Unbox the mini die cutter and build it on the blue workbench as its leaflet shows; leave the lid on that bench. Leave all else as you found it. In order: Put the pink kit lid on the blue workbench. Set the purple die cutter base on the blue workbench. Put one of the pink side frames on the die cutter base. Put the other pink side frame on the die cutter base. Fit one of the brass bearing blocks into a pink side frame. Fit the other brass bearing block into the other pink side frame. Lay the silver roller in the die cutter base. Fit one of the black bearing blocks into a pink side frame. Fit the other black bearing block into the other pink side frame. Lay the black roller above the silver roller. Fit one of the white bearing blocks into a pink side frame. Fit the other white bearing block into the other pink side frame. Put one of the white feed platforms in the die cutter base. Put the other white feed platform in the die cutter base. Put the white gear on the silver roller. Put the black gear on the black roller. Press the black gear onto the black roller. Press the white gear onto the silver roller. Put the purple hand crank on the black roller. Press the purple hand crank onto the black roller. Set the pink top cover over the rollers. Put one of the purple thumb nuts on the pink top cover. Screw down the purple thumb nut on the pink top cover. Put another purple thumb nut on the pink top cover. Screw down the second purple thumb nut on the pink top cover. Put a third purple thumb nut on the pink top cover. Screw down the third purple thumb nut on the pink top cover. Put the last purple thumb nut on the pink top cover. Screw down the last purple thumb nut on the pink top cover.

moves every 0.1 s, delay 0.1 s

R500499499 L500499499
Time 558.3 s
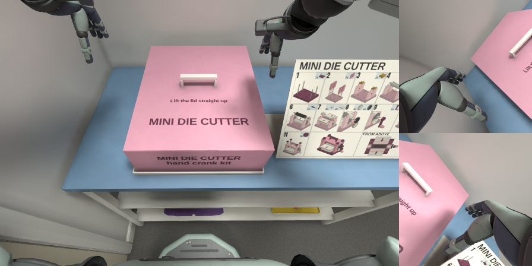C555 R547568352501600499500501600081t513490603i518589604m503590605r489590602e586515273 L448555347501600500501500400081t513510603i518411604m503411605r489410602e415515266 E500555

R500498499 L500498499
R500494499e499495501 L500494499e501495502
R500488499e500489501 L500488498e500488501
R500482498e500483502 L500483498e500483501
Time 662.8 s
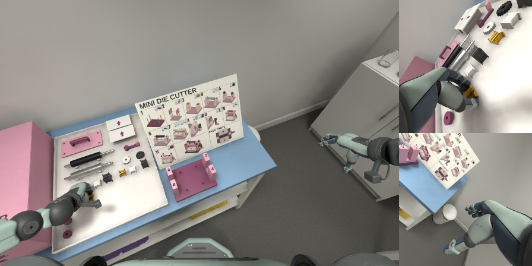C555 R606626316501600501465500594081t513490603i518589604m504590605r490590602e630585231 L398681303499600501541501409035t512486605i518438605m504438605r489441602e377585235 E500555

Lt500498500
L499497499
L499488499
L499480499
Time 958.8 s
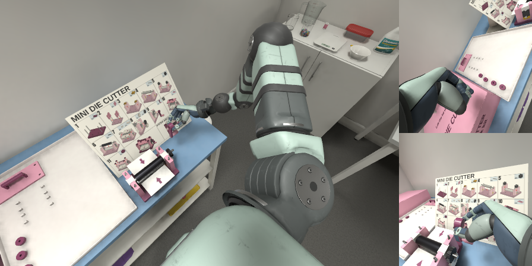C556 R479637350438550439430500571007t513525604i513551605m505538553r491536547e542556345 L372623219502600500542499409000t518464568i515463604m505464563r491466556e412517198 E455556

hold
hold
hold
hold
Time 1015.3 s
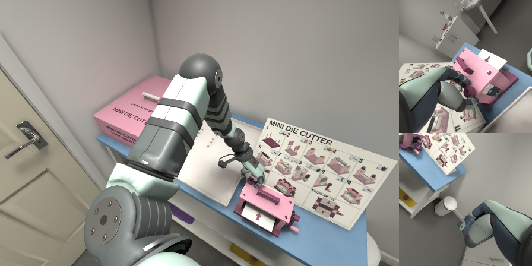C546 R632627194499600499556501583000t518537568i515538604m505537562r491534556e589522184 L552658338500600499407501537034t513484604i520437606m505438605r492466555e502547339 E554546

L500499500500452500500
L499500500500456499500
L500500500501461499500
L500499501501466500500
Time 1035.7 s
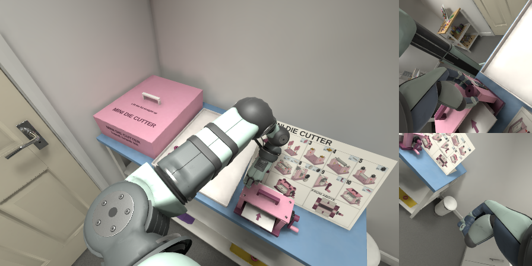C546 R632627194499600499556501583000t518537568i515538604m505537562r491534556e589522183 L552658338501600499563500577033t513483605i520438605m505438605r492465549e530565324 E554546

L498500499500496500500m500499500r500501505
L498500499500478499500i500501500m500501500r500501505
L497500500500458499500
L497500501499449499500
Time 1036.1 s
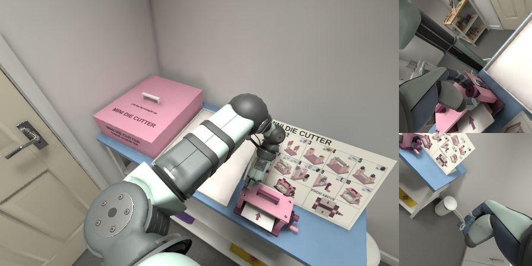C546 R632628194499600499556501583000t518537568i515538604m505537562r491534556e589522184 L552659338501600500535500594035t513484605i520437605m505437605r492466554e524563330 E554546

L497500500499447499500r500500501
L498499499499447499500e466481519
L499499499499448500500
L499500499499448500500
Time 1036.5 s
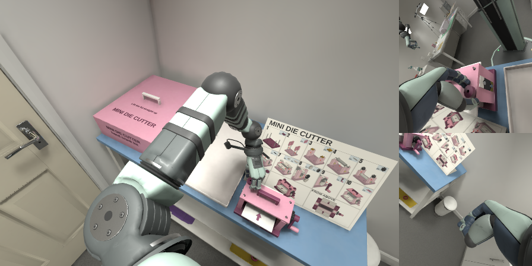C546 R632627194499600499556501583000t518537568i515538604m505537562r491534556e590522183 L552658338501600499458501591034t513484605i520438605m506439605r492466555e511555337 E554546

L501500499500448499500
L500500499500449500500
L499499500500450500500
L499499500500451500500
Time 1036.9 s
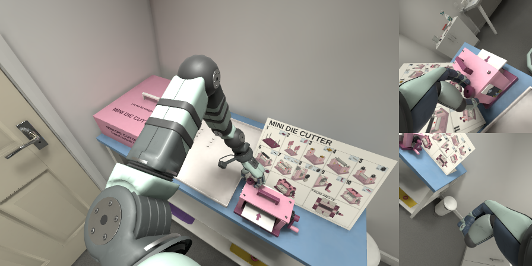C546 R632627194499600499556501583000t518537568i515538604m505537562r491534556e589522184 L552659338500600499407501537034t513484605i520438605m505438605r492466555e501548340 E554546

L499500500500453500500
L499500500500456500500
L500499501501461499500e508496495
L500499501501466500500
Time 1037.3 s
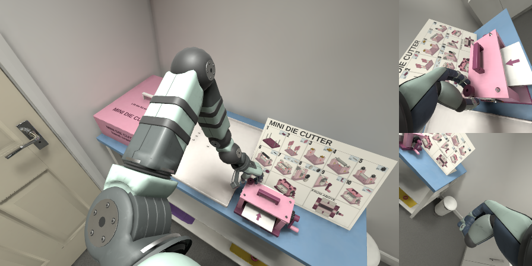C546 R632627194499600499556501583000t518537568i515538604m505537562r491534556e590522184 L552658338501600499404500473034t513484605i520438605m505438605r492466555e501545339 E554546

L499500500500470500500
L500499500500474500500
L499499500500476500500t500498500i500501500m500501500
L500499500500477499500t501495500i500504500m500505500
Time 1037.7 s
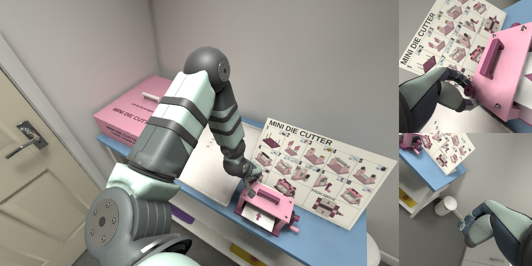C546 R632627194499600499556501583000t518537568i515538604m505537562r491534556e589522184 L552658338500600499422500437034t512484605i520438605m505438605r492466555e509543334 E554546

L499499500500478500500t500495500
L499499500500478500500t500495500i500504500m500505500
L499499500500478500500t500495500i500504500m500505500
L499499500500483500500t500495500i500504500m500505500
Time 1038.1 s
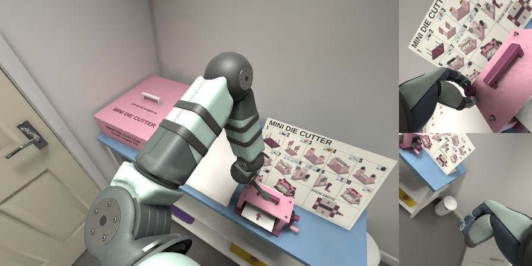C546 R632627194499600499556501583000t518537568i515538604m505537562r491534556e589522184 L552658338501600499446500416023t513479605i520442605m505443605r492466555e519544327 E554546

L498500500500491500500t500495500i500504500m500499500
L498500500500505500500t500497499i500501500m500501499
L498500500500517500500t501493498i499502499m500504498r500500499
L498501500500522500500t502490497i499505499m500507498r500500497
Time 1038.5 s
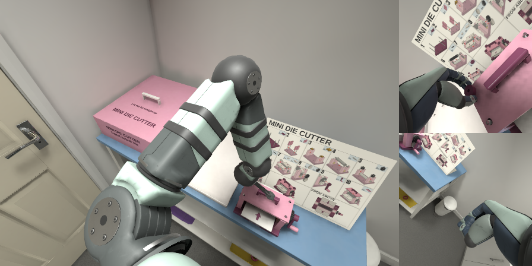C546 R632627194499600499556501583000t518537568i515538604m505537562r491534556e589522184 L552658338500600499443500418021t513477605i520443605m505444605r492466555e517544328 E554546

L498501500500523500500t501492498i499504499m500505499e474501519
L499500500500523500500i500505499
L499500499500523500500t500491497i500506498m500505498r500500498
L499500499500525500500t500490497m500506498r500500498
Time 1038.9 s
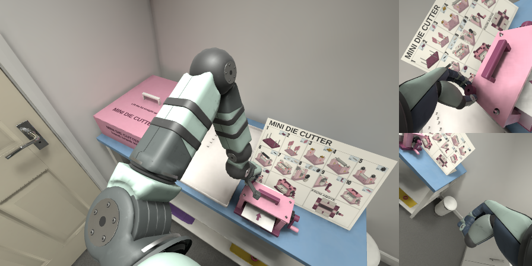C546 R632627194499600499556501583000t518537568i515538604m505537562r491534556e590522184 L552658338500600500419500442020t513476604i520443605m505445605r492466552e507544335 E554546

L499500499500527500500t500489497i499506498r500500498
L499500499500531499500r500500498
L499500498500535499500r500500498
L499500498500541500500r500499498
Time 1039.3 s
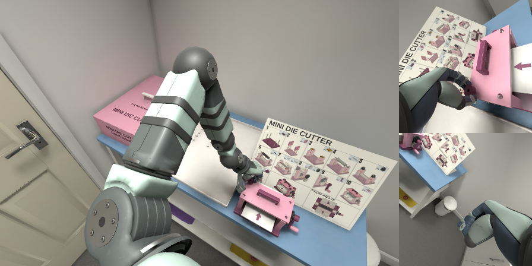C546 R632627194499600499556501583000t518537568i515538604m505537562r491534556e590522183 L552658338501600499402501483020t513476604i520444605m506445605r492466550e499546339 E554546

L499500498501545500500
L499500498501548500500
L499500498500550500500r500499499
L499499498500552501500
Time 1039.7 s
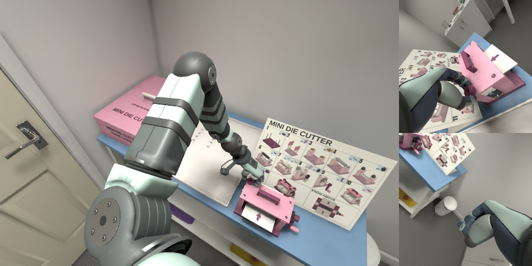C546 R632627194499600499556501583000t518537568i515538604m505537562r491534556e590522183 L553659338501600500413501550020t512476604i520444605m506445605r492465548e502549339 E554546

L499499498500553501500
L499499498501553500500
L498499498501554500500
L498499498500554501500
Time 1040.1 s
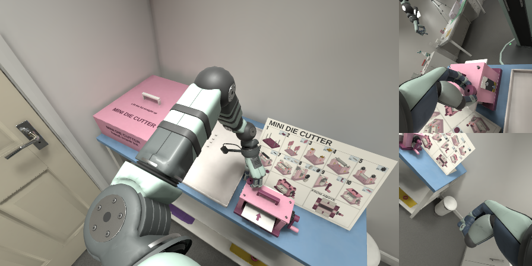C546 R632627194499600499556501583000t518537568i515538604m505537562r491534556e589522183 L552659338502600500475501597020t513477604i520444605m506445605r492465548e514557336 E554546

L498498499500554501500t501491498i500504500m500504499r500499499
L498498499501554501500t500497500i500501500m500501500r500499500
L499498499501550501500t500501500i500499500m500499500r500501500
L499498499501534501500r500501501
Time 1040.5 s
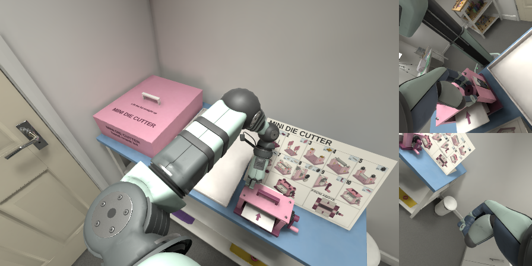C546 R632627194499600499556501583000t518537568i515538604m505537562r491534556e589522183 L552659338501600499551500586022t513478605i520443605m506444605r492464547e527565327 E554546

L499498499500516500500t500501500
Li500499500m500499500
Lt500503500i500497500m500497500
L498500500500500500500t499505500i500494500m500494500r500500502
